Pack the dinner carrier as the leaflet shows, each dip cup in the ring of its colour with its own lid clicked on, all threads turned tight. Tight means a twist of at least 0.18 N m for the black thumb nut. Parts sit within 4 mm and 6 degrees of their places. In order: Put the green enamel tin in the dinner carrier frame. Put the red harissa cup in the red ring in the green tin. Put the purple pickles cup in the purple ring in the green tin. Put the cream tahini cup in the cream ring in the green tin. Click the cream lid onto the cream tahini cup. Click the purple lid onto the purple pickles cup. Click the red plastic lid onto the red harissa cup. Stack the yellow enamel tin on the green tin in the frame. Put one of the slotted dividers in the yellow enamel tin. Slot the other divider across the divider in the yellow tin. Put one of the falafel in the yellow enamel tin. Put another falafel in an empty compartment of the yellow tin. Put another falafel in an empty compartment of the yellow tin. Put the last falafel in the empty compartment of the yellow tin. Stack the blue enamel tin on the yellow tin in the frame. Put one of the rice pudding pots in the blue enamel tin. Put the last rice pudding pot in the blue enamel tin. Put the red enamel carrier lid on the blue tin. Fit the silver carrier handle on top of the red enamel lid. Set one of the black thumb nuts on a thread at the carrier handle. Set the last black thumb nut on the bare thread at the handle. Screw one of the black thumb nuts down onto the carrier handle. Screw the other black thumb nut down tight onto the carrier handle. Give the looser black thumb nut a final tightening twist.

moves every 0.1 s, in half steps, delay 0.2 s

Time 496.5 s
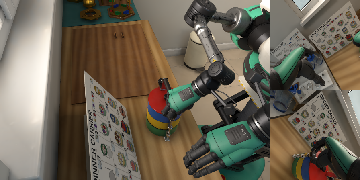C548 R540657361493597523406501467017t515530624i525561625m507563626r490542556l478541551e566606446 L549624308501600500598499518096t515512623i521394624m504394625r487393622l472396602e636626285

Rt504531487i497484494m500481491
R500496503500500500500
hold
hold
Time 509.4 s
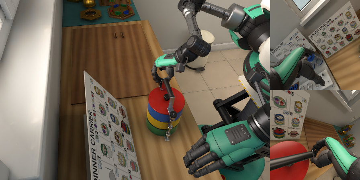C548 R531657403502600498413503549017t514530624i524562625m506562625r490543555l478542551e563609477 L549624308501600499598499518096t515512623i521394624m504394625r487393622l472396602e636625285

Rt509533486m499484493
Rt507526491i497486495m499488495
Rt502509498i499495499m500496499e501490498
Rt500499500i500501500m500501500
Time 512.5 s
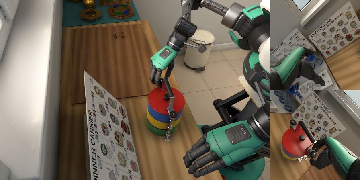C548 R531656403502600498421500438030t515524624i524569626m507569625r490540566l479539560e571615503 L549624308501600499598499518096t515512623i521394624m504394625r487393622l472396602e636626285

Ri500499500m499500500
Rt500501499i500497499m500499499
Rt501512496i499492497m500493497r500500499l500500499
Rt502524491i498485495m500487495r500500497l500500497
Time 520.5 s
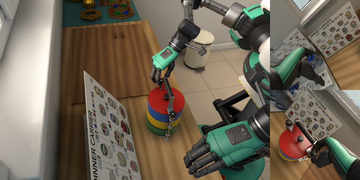C548 R532657404502600498413500451017t512531624i525562625m506563625r490541559l479540553e571614502 L549624308501600500598499518096t515512623i521394624m504394625r487393622l472396602e636625285

R499498502500528500500t508531487m499485493
R499498502501524498500t510531487r499501499l500501499
R500498503502518501500
R500498503502512501500
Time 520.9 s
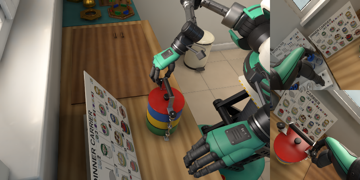C548 R532657404501600497405500469017t510531624i524562625m507563625r490541557l479541551e570613499 L549624308501600500598499518096t515512623i521394624m504394625r487393622l472396602e636625285

R500498503500510500500t512531487i497483494r500501499
R498498503501510498500
R499498502501510498500t514531487
R500498503500508500500
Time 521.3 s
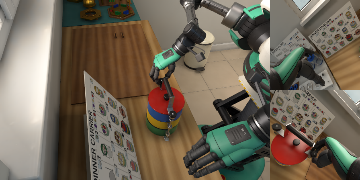C548 R532657404501600497403500476016t509531623i524562625m506563625r490542556l478542551e569612497 L549624308501600500598499518096t515512623i521394624m504394625r487393622l472396602e636625285

hold
Rt515532486
hold
R499498502
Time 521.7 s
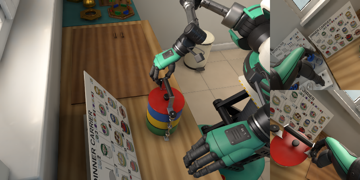C548 R532657404501600497402501480016t509531623i525561625m506562625r490543556l478542551e568611496 L549624308501600500598499518096t515512623i521394624m504394625r487393622l472396602e636625285

hold
R499498502501508498500t516532486i496483493
R499498502501514498500
R499498502500518500500
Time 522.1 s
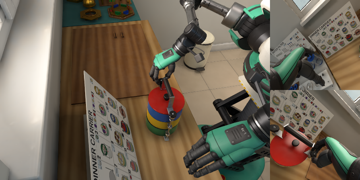C548 R532657404501600497402501480016t510531623i525561626m506562625r490543556l478542551e568612496 L549624308501600500598499518096t515512623i521394624m504394625r487393622l472396602e636625285

R500498500502516501500
Rt516532485
hold
hold
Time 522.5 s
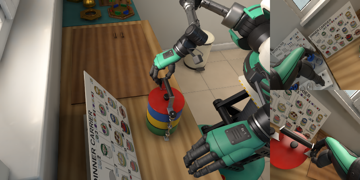C548 R531657404501600498400501490016t511531624i524561625m506562625r490543556l478542551e568611494 L549624308501600499598499518096t515512623i521394624m504394625r487393622l472396602e636625285

Rt509517495i498491497m500493497
Rt499500500i500499500m500499500
Rt500499500i500501500m500501500
R502498501t500499500i500502500m500502500
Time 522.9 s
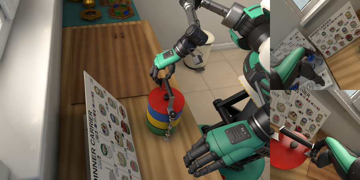C548 R531657404501600498400501490016t511530624i525562626m506562625r490543556l478542551e567611493 L549624308501600499598499518096t515512623i521394624m504394625r487393622l472396602e636625285

R502498501500502500500t501499500i500502500m500502500
Rt501498500i500503500m500503500
Rt503493500i499507500m500507500r500499504l500499503
Rt503495500m500505500
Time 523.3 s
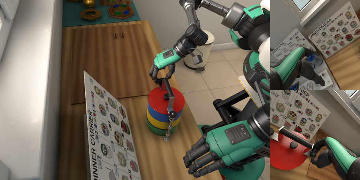C548 R531656404501600498400501492022t510528624i525564626m506564625r490543556l478542551e567611493 L549624308501600499598499518096t515512623i521394624m504394625r487393622l472396602e636625285

Rt503497500m500504500r500498507l501498506
Rr500499504l500499503
Rt502501500
Rr500500502l500500502
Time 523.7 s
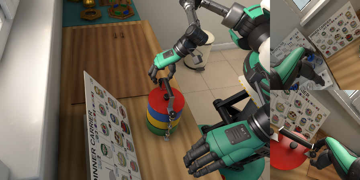C548 R531656404501600498400501492033t514523624i524571626m506570625r490541561l479540555e567611493 L549624308501600499598499518096t515512623i521394624m504394625r487393622l472396602e636625285

Rr500499503
Rr500500502
Rr500500502l500500502
R500496500
R500472500e503482500
R501444498l501499501e507474498
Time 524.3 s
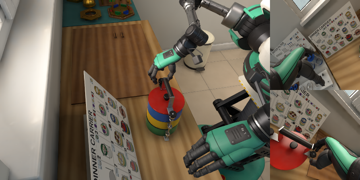C548 R531656404501600498400501492032t515523624i524571626m506570625r490540565l478540558e567611493 L549624308501600499598499518096t515512623i521394624m504394625r487393622l472396602e636625285

R504416488502492501500e507464490
R506408475504480501500e504464478
R507414460506468502500e501466471
R508436452508462503500
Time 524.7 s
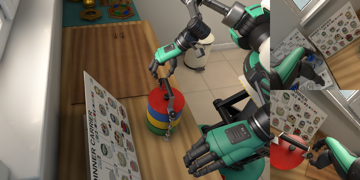C548 R532647403501600498400501490032t515523624i524571626m506570625r490540566l479539560e568606492 L549624308501600499598499518096t515512623i521394624m504394625r487393622l472396602e636625285

R509452447508458503500
R510458446508458506500
R510464446508458506500
R510472446508458506500
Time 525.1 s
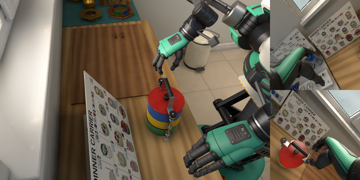C548 R533633394499600503406500466032t515523624i524571626m506570625r490540566l479539560e568601486 L549624308501600499598499518096t515512623i521394624m504394625r487393622l472396602e637625285

R509484447506458505500
R509492447505458506500
R511502448505458506500e496500472
R512512447505458506500
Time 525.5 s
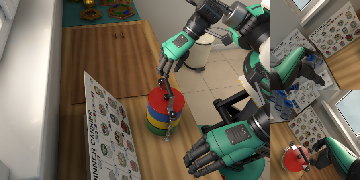C548 R535628385494600508418500443032t515523624i524571626m506570625r490540566l479539560e567600478 L549624308501600499598499518096t515512623i521394624m504394625r487393622l472396602e637625285

R512520447504460508500
R512526447504458508500
R511530448506458509500
R508532452504460508500
